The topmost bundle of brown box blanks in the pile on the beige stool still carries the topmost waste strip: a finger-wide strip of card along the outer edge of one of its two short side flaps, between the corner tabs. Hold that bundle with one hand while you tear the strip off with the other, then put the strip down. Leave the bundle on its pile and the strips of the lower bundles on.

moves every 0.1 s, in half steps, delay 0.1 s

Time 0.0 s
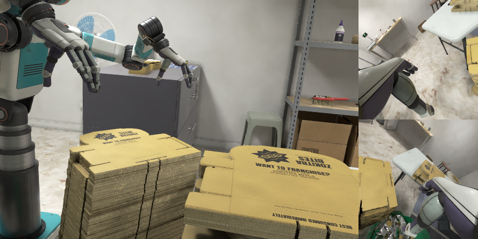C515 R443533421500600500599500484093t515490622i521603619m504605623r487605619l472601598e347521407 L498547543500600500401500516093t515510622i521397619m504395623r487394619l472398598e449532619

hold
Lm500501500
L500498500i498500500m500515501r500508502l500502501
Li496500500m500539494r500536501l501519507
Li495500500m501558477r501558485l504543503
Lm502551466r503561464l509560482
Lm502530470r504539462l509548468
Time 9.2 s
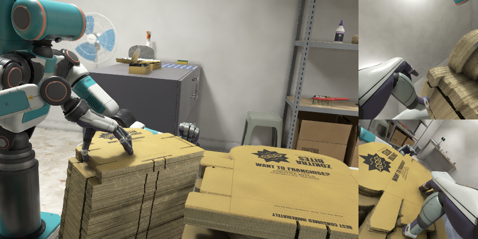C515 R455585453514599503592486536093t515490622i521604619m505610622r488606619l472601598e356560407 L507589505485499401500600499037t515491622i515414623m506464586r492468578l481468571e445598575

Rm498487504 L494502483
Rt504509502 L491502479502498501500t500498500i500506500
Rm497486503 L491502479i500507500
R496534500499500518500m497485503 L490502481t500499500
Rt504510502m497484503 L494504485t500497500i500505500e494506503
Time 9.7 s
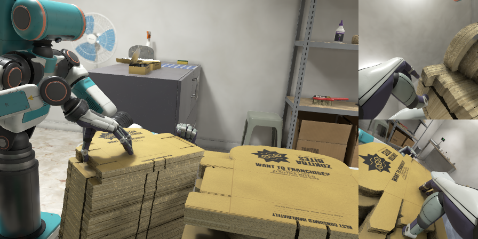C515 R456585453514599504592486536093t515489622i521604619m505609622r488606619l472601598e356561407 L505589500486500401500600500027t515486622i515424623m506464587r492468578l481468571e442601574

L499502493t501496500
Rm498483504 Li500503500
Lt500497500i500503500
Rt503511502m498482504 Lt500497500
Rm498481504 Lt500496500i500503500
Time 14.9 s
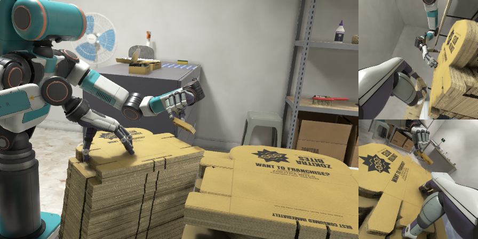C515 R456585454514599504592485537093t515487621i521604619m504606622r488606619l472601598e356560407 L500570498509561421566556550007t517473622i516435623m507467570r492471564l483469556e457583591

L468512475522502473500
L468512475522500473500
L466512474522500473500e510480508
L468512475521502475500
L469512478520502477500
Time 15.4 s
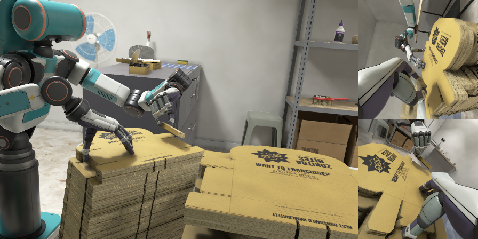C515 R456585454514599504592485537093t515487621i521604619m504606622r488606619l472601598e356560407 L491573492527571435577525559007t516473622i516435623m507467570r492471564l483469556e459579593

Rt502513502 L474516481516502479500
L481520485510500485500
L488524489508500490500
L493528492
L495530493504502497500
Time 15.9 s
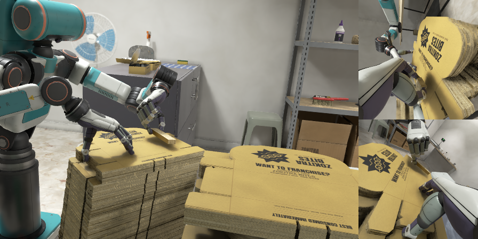C515 R456585454514599504592485537093t515487621i521604619m504607622r488606619l472601598e356560407 L485578488539573444580503560007t516473622i516435623m507467570r492471564l483469556e460577592

L496528495
L497518496501500498500
Rt502513503 L501512498
hold
hold
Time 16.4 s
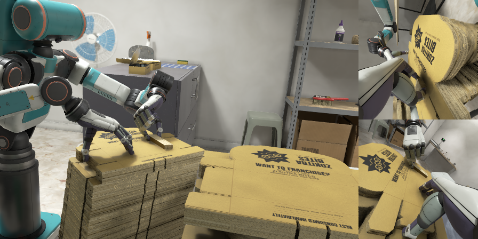C515 R456585454514599504592485537093t515487621i521604619m504607622r488606619l472601598e356560407 L484582487541573445580500560007t514473621i516435623m507467570r492471564l483469556e459579593

R490534497t502513503 Lt504483495i502517496
R490528497 Lt502492498i501508498
R492520498 L503510499t500501500i501500500r500501500l501500500
R492506498 L502508501i501500500r500499500l499500500
R492490498 L501508503i500499500r500500499l499500500
R489472496t503512502 L499508502t501500500r500500499l500500501
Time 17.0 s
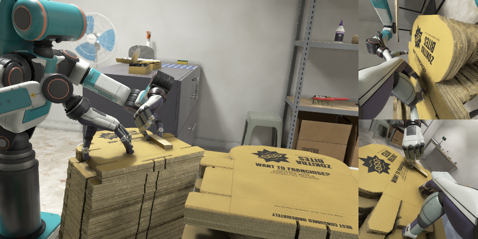C515 R456584453511599504592488537093t514489622i521604619m503596624r488606619l472601598e357558406 L484582487541573445580500560010t513475622i516434623m507467570r492471564l482469556e459579593

R488456493m500486500 L498504503t501502500i500498500m500500501r500500501
R485444490t502506501m500513501 L494488506t502506500i501493500m500500503r500500503l501500502
R478444486t499495499m500524501 L493470512502500501500t503510500i501487500m500498506r500499505l500500504
R476448482t498492498m501523499 L494446531t501511500i500486500m500498507r499499506l500500508
R477452483t498492499m501517498 L492432551t500510500i499487500m499498509l500499510
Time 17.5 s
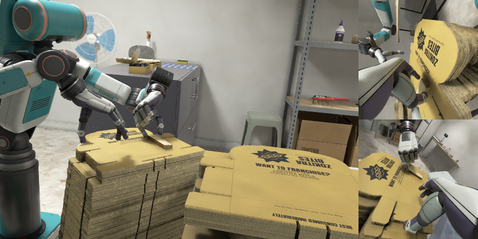C515 R451571451507600503593492536087t516496623i521604619m503593625r488606619l472602598e358554405 L483578489540574446580500560022t515482622i516424623m507466574r492471568l482469559e459578594

R480458487t499495499 L496432564t500507500m499498508r500499503
R483466489 L499438568m499498507r500499503l500499504
R489478491 L498454556m500499503r500499503l500499502
R494486494 L498470536m500499502r499499503l500499502
R497494498 L500486516m500500502
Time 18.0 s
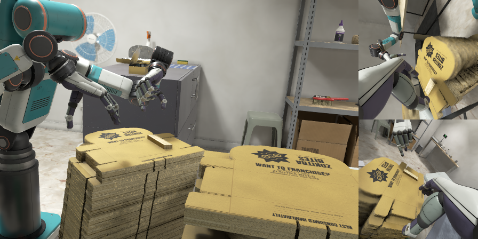C515 R447561447506600503593493536093t515490622i521604619m504605623r488606619l472602598e358556406 L482562505540573446580500560037t515491622i515414623m506464584r492469575l481468568e461571604

R498498499 Lr500500502
Ll501500501
L498502499m500500501r500500501
Lr500500501l501500501
hold
L497500501l501500501
R499502502 L496498503
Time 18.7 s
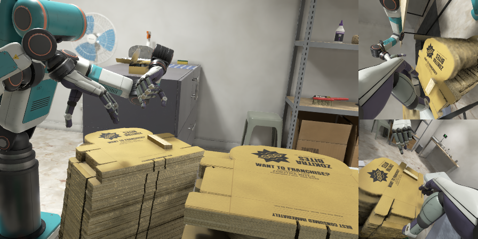C515 R447561447506600503593493536093t515490622i521604619m504605623r488606619l472602598e358556406 L482561507540574446580500560037t515491622i515414623m506464586r491468578l482468570e461570605

Ll500500501
hold
hold
hold
hold
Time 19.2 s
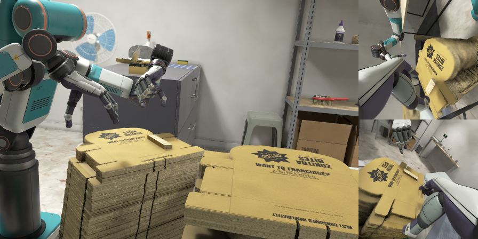C515 R447561447506600503593493536093t515490622i521604619m504605623r488606619l472602598e358556406 L482560507540574446580500560037t515491622i515414623m506464586r491468578l482468570e461570606

hold
hold
hold
hold
hold
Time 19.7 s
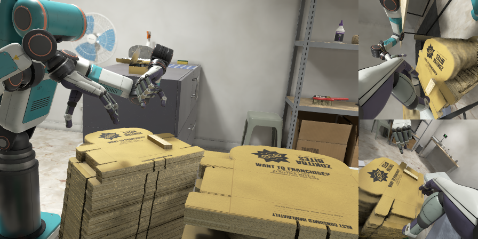C515 R447561447506600503593493536093t515490622i521604619m504605623r488606619l472602598e358556406 L482560507540574446580500560037t515491622i515414623m506464586r491468578l482468570e461570606

done
